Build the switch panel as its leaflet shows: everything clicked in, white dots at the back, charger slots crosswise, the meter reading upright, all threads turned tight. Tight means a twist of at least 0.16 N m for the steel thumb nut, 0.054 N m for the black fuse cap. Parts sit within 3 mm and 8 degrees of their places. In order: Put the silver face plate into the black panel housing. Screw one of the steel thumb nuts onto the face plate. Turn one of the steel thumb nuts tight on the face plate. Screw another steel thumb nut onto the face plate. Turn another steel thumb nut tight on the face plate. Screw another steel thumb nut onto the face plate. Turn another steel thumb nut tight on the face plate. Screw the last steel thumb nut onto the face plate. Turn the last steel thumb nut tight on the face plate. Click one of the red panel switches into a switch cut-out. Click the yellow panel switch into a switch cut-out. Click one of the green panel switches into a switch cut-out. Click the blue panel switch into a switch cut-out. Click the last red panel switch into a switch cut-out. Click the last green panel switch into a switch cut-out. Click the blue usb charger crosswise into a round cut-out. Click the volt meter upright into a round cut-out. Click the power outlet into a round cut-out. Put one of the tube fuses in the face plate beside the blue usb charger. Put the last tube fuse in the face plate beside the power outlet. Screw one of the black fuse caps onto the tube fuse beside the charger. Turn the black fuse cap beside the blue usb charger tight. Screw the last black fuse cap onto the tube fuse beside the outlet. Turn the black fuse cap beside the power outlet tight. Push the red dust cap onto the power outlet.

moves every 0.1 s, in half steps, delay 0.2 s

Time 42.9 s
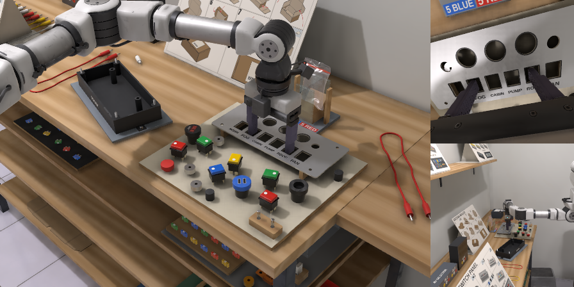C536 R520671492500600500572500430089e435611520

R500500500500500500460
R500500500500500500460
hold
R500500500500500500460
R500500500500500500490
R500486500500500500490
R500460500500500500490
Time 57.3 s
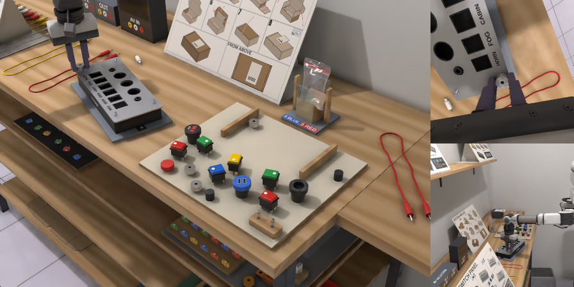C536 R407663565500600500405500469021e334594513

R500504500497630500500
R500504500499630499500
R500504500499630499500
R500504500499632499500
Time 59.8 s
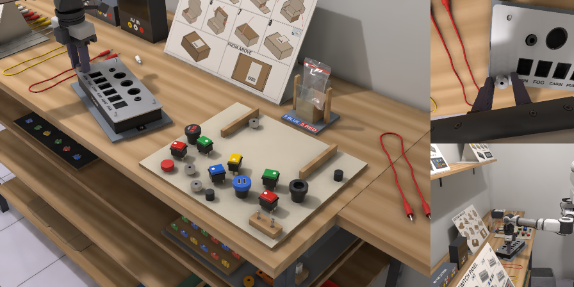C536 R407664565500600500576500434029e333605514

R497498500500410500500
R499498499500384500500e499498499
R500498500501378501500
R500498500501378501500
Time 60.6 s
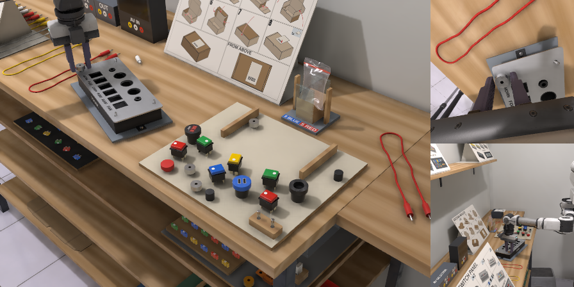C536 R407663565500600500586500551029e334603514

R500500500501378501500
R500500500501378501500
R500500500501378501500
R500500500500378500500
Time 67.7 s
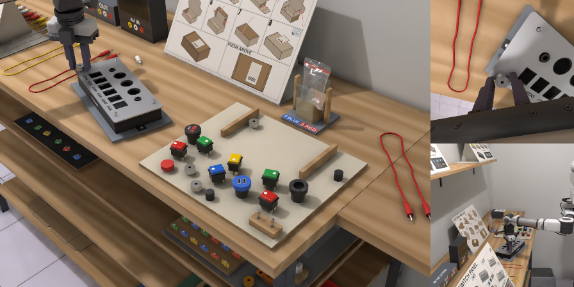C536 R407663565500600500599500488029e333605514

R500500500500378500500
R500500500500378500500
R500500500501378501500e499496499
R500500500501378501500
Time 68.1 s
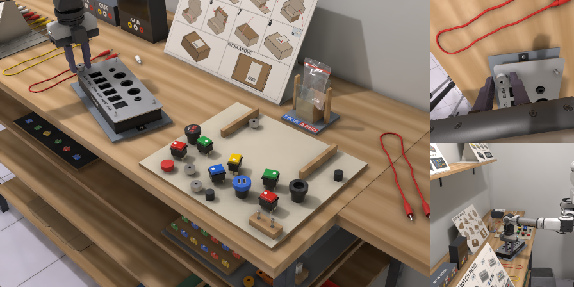C536 R407663565500600500575500566029e333603514

R500500500503378500500
R500500500501378499500
R500500500500378500500
R500500500500378500500
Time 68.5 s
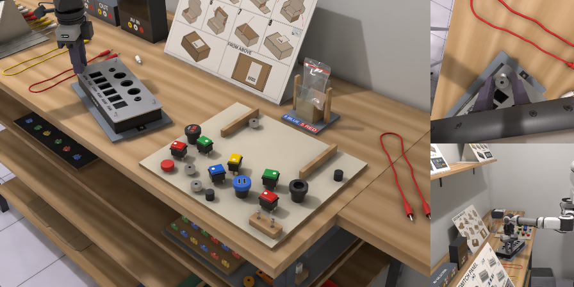C536 R407663565500600500500500600029e333601514

R501500501501378501500
R500500500501378501500e503488500
R500500500501380501500
R500500500500380500500
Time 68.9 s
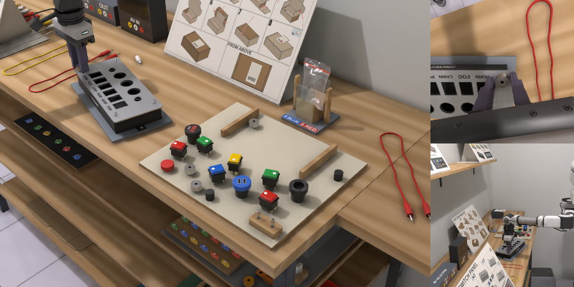C536 R407664565500600500425500566029e334599514

R500498500501378499500
R499498501501378501500e500488497
R499500499501378501500
R500500500501378501500
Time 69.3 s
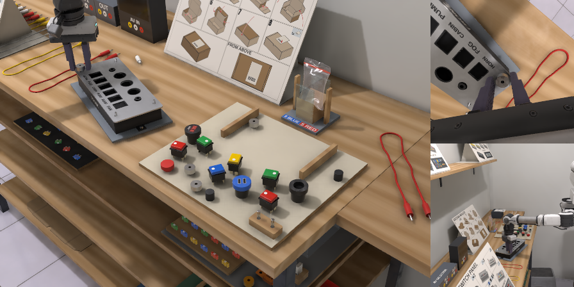C536 R407663565500600500401500488029e334596513

R500500500501378501500
R500498500500378500500
R500500500501378499500
R499500501501404501500
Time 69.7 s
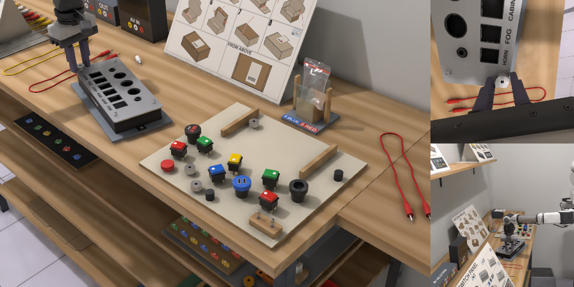C536 R407663565500600500443500418029e335592513

R500500500500448500500
R500500500500484500500e497506500
R500500500
hold
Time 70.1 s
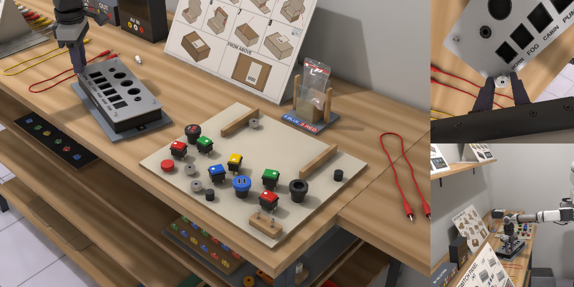C536 R407663565500600500494500400029e336589513

R500500500500502500472
R500500500
R500500500500500500500
hold
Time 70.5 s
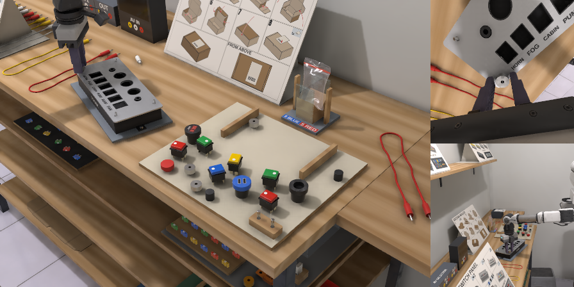C536 R407663565500600500494500400029e335590513

hold
hold
R501500501500508500500
R501500501500546500500
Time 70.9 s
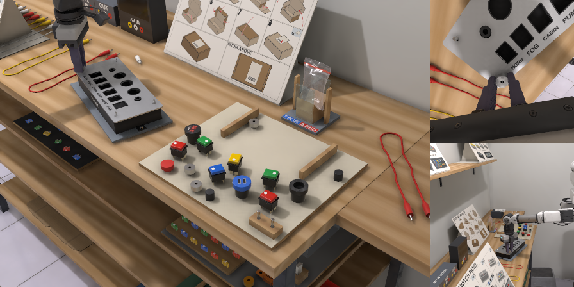C536 R407663565500600500494500400021e335590513

R501500501500590500500
R500500500499616499500
R500500500499622499500
R500500500499624499500
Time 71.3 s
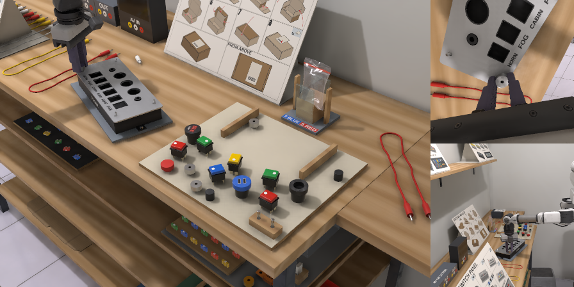C536 R407663565500600500455500410021e335591513

R500500500499622499500
R500500500497622500500
R500500500497622500500
R500502500497622500500
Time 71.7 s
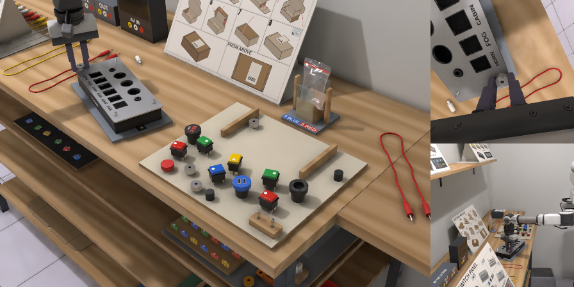C536 R407663565500600500403500474021e334595513

R500502500500622500500
R500502500499622499500
R500502500499622499500
R500502500499622499500
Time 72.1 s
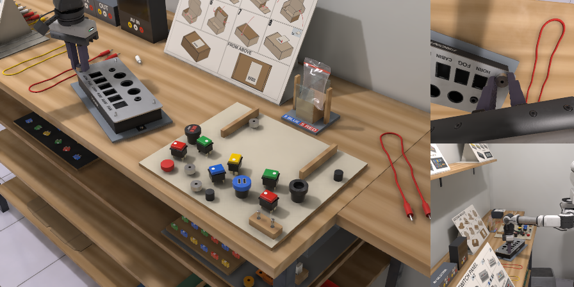C536 R407663565500600500417500555021e334598513

R500502500499622499500
R500502500497622500500
R500502500497622500500
R500502500497622500500
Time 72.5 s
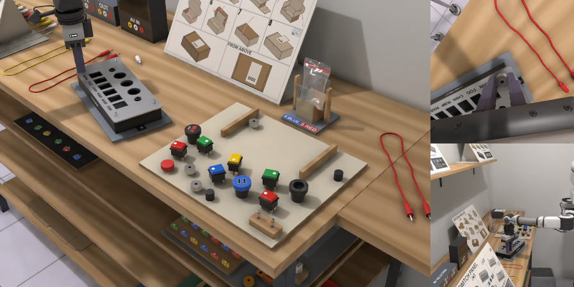C536 R407663565500600500486500599021e333600514

R500502500499622499500
R500502500499622499500
R500502500497622500500
R500502500497622500500
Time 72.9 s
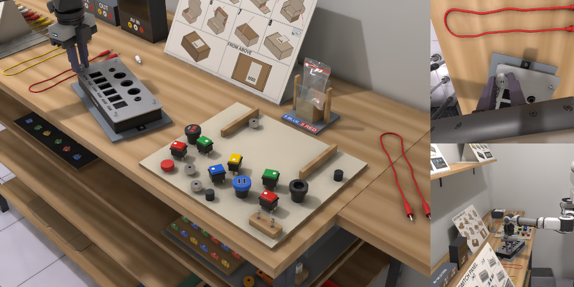C536 R407663565500600500565500576021e333602514

R500502500497622500500
R500502500499622499500
R500502500499622499500
R501502501499622499500
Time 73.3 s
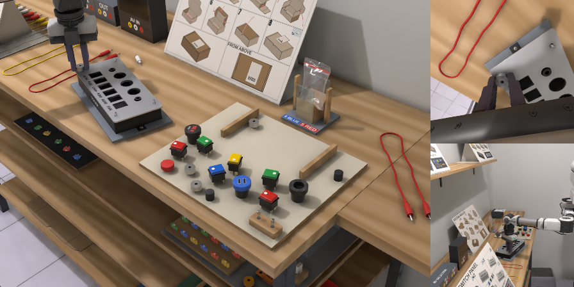C536 R407663565500600500600500502021e333604514

R501502501500614500500
R501502501500576500500
hold
R501502501500506500500
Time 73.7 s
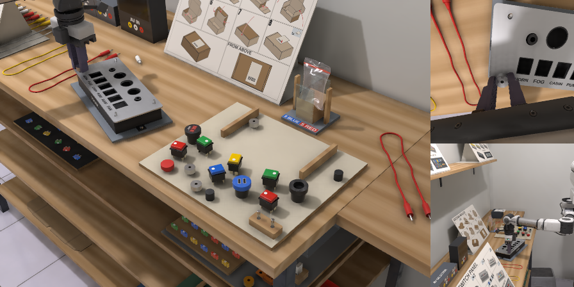C536 R407663565500600500571500429021e333605514

hold
hold
R501502501500498500510
R501502501500498500508
hold
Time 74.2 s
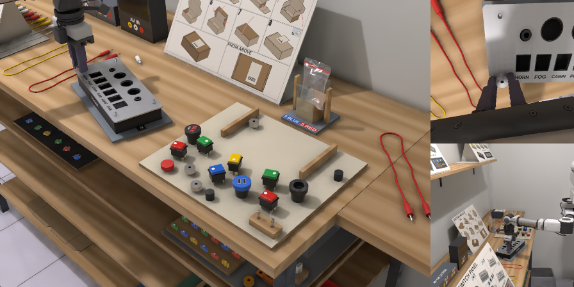C536 R407663565500600500566500425021e333606514

hold
R500500500500474500500
R499498499500430500500e500502500
R500500500500394500500
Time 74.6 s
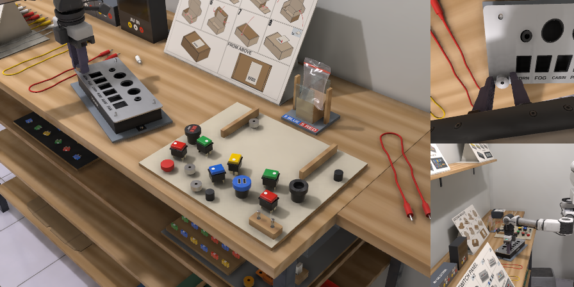C536 R407664565500600500566500425029e333606514

R500500500501380501500
R500500500501378501500
R500498500500378500500
R500500500500378500500
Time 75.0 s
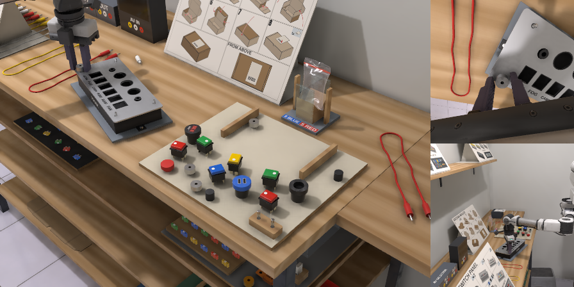C536 R407664565500600500597500477029e333605514

R500500500501378501500e500498500
R500500500501378501500
R500500500503378500500
R500500500501378499500
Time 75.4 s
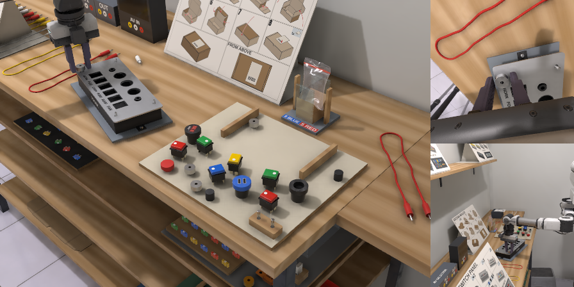C536 R407664565500600500582500558029e333603514

R500500500500378500500
R500500500500378500500
R500500500501380501500
R500500500501380501500
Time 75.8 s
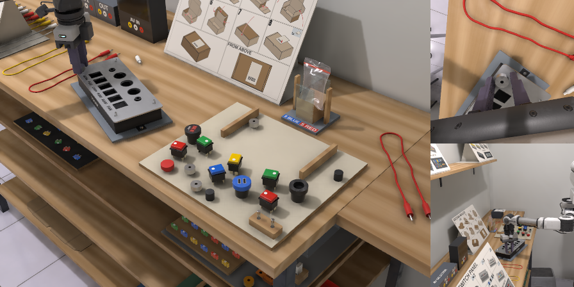C536 R407664565500600500510500599029e333602514

R500500500501378501500
R500500500501378501500e501490499
R500500500501378499500
R500500500501378499500
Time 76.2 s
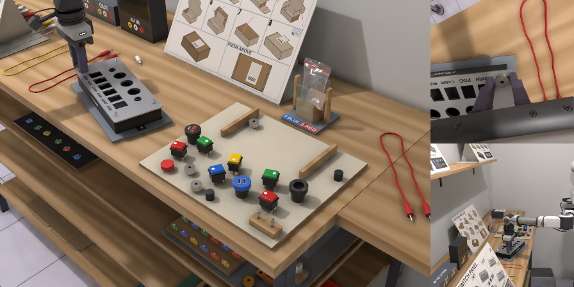C536 R407664565500600500433500574029e334599514

R500498500501378501500
R500498500501378501500e503486500
R500500500501378501500
R497502500500378500500
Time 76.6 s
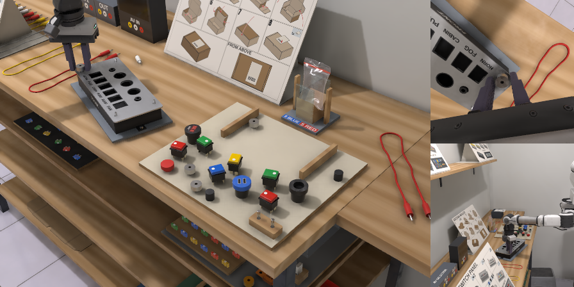C536 R407664565500600500400500499029e334596513

R500500500500378500500
R500498500503378500500
R500500500501378501500
R500500500500404500500e503490500
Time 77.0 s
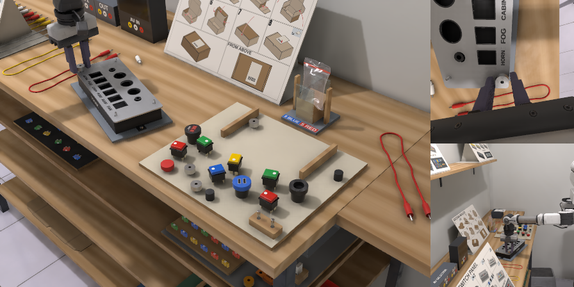C536 R407664565500600500435500424029e335593513

R500500500500448500500
hold
R500500500
hold
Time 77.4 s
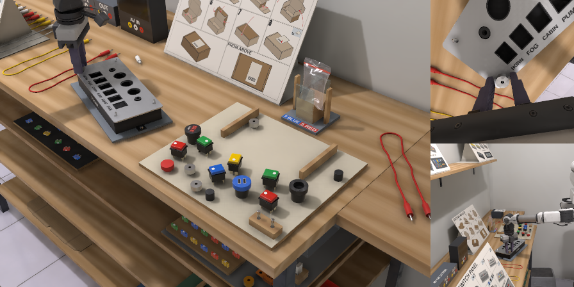C536 R407664565500600500493500400029e335590513

R500500500500502500472
R500500500
R500500500500500500500
hold
hold
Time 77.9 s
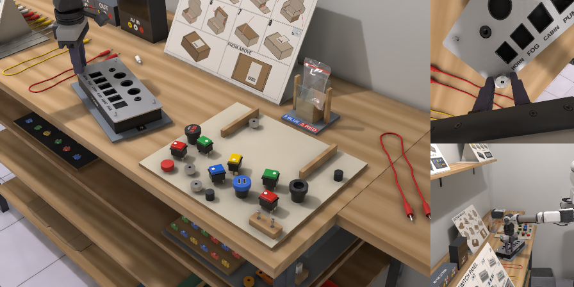C536 R407664565500600500493500400029e335590513

hold
R500500500500508500500
R500500500500546500500
R500500500499590499500
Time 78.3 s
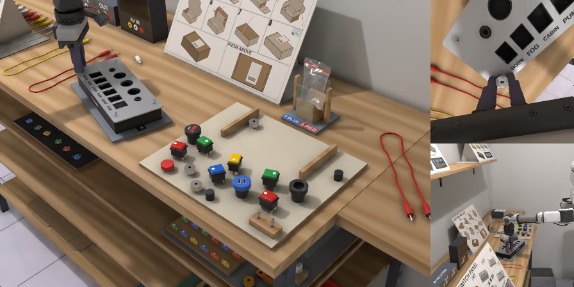C536 R407664565500600500494500400021e335590513

R500500500499616499500
R500500500499622499500
R500500500499622499500
R500500500497622500500
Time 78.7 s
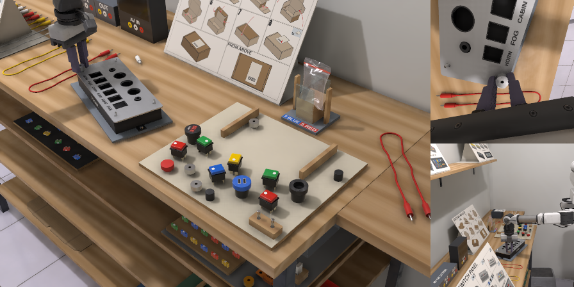C536 R407664565500600500437500422021e335592513

R500500500497622500500
R500500500497622500500
R500500500499622499500
R500500500499622499500
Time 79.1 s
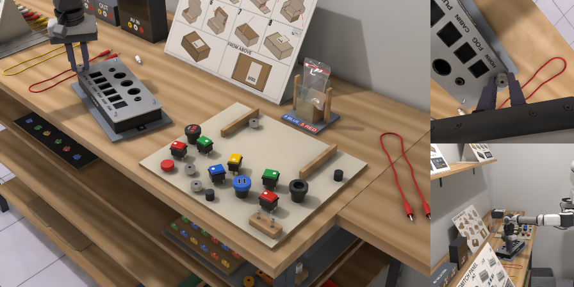C536 R407664565500600500400500496021e334596513

R500500500499622499500
R500502500499622499500
R500502500499622499500
R500502500499622499500
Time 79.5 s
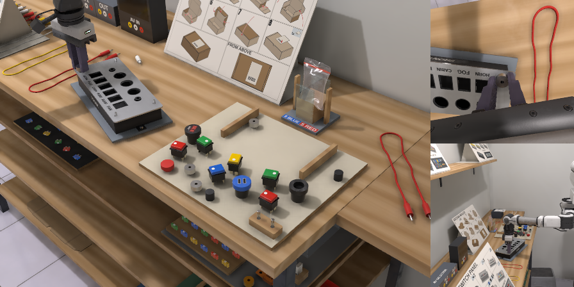C536 R407664565500600500430500572021e334599514

R500502500497622500500
R500502500497622500500
R500502500497622500500
R500502500499622499500
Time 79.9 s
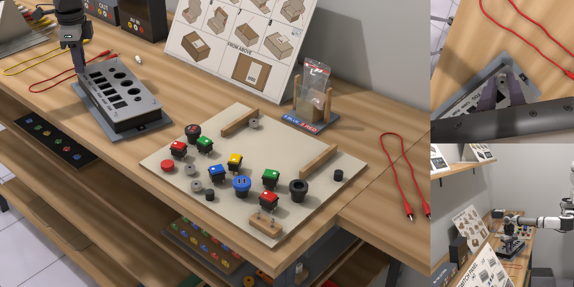C536 R407664565500600500508500600021e333601514

R500502500497622500500
R500502500497622500500
R500502500497622500500
R500502500499622499500
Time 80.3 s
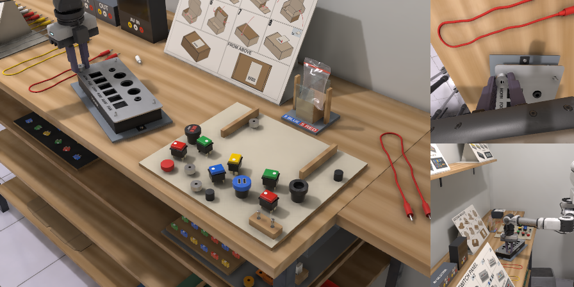C536 R407664565500600500580500560021e333603514

R500502500499622499500
R500502500499622499500
R500502500500622500500e503512503
R500502500499614501500
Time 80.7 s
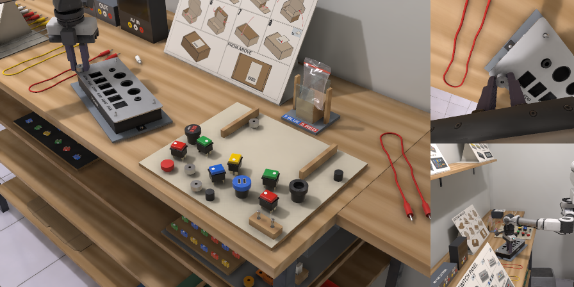C536 R407664565500600500598500480021e333604514

R500502500499574501500
R500502500500532500500
hold
hold
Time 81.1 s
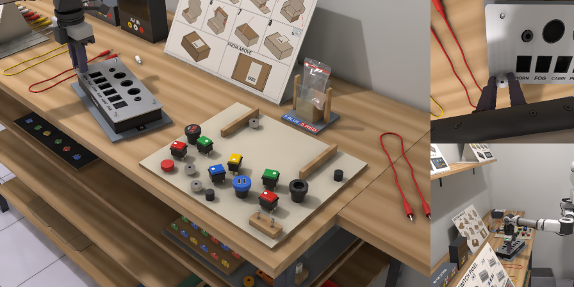C536 R407664565500600500567500426021e333606514

R500502500500498500510
R500502500500498500508
hold
hold
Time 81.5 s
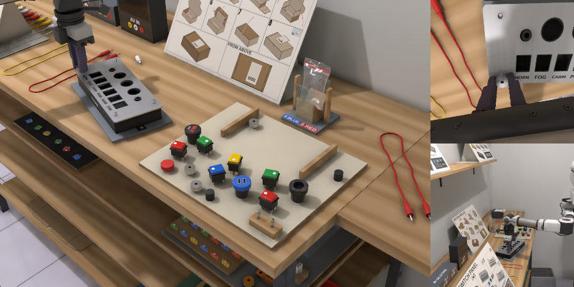C536 R407664565500600500566500425021e333606514

R501500501500492500500
R500498500500454500500
R500498500500410500500
R500500500500382500500
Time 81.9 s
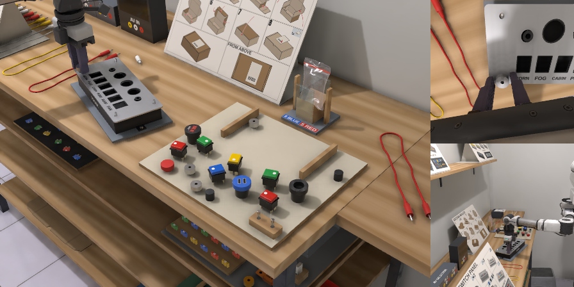C536 R407664565500600500569500428029e333606514

R500500500501376501500e500496500
R500500500501376501500
R500500500501376501500
R500500500500376500500
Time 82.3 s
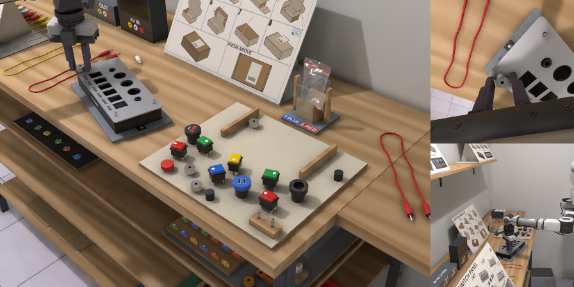C536 R407664565500600500600500499029e333605514

R500500500501378499500
R500500500503378500500
R500500500501376501500e499496499
R500500500500376500500
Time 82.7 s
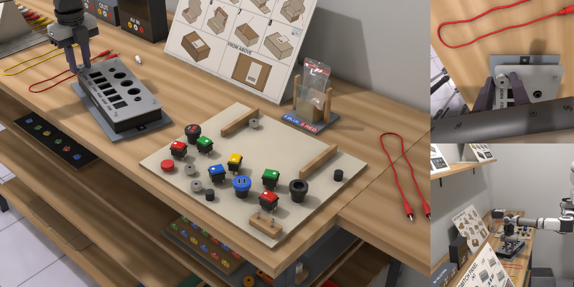C536 R407664565500600500566500575029e333603514

R500500500500376500500
R500500500501376501500
R500498500501376501500
R500500500501378501500
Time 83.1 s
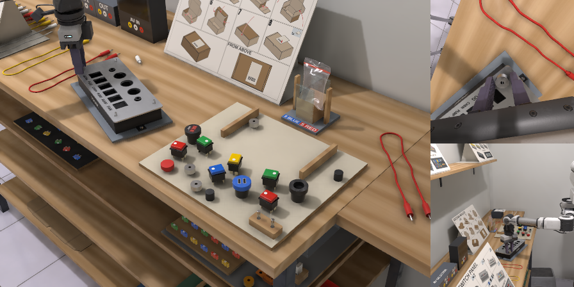C536 R407664565500600500486500599029e333602514

R500500500501378499500
R500500500503376500500e503490500
R500500500501376501500
R500500500500376500500
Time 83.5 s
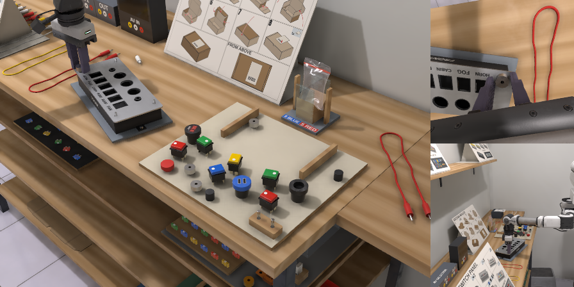C536 R407664565500600500416500555029e334599514

R500500500501376499500
R499498501501376501500
R500500500501386501500e503488500
R501500501500424500500
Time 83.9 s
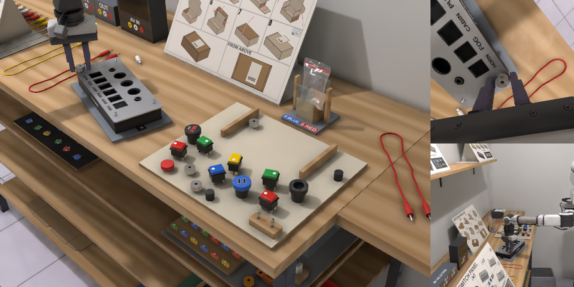C536 R407664565500600500404500472029e334596513

R500500500
hold
hold
R500500500500500500472
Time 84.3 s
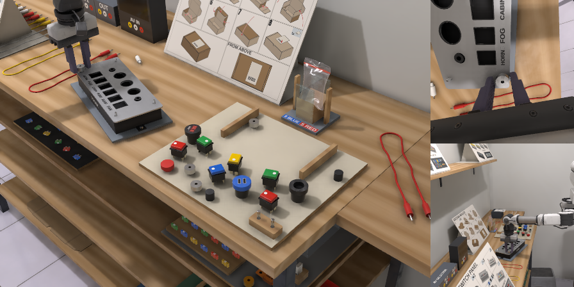C536 R407664565500600500425500434029e335595513

hold
hold
hold
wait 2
R500500500500528500500
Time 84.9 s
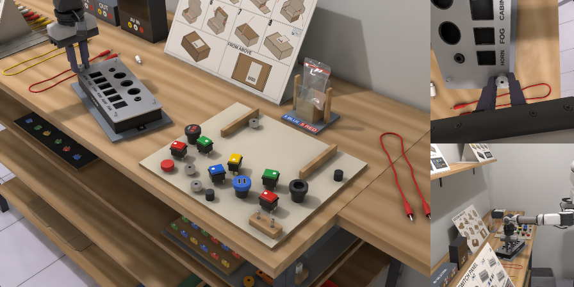C536 R407664565500600500425500434021e334594513

R500500500500574500500
R500500500500612500500
R500500500499626499500
R500500500499630499500
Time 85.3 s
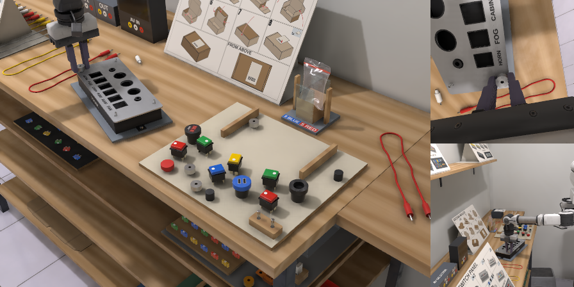C536 R407664565500600500413500451021e334595513

R500500500499630499500
R500500500499630499500
R500500500499630499500
R500500500499630499500
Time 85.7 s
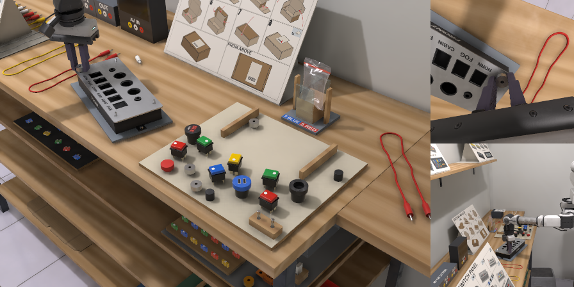C536 R407664565500600500407500537021e334598513

R500500500497628500500
R500500500497628500500
R500500500497628500500
R500500500499630499500
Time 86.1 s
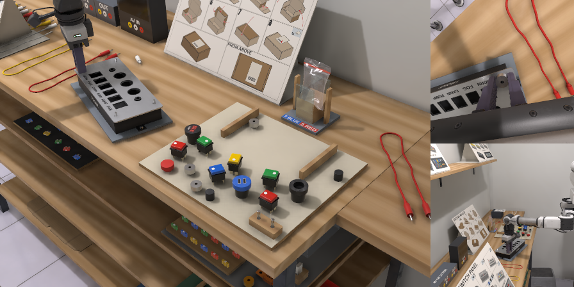C536 R407664565500600500471500596021e333601514

R500500500499630499500
R500500500497630500500
R500500500497630500500
R500500500497630500500
